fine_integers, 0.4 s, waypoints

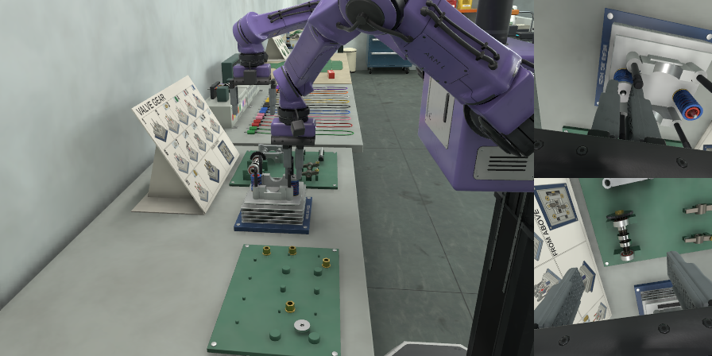R 552 -255 190, 0 0 -100, -100 3 0, 94. L 430 0 108, 0 0 -100, 100 -3 0, 13. Base. Camera 379 941 496, 11 -91 -39, -99 -11 -3
55216,-25473,18966,-21810,22573,-17,9400,42951,-34,10827,22565,21829,55,1347,0,0,0

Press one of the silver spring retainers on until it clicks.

55476,-25485,18867,-21822,22586,11,9400,42989,5,11114,22593,21865,45,1354,2,-1,0
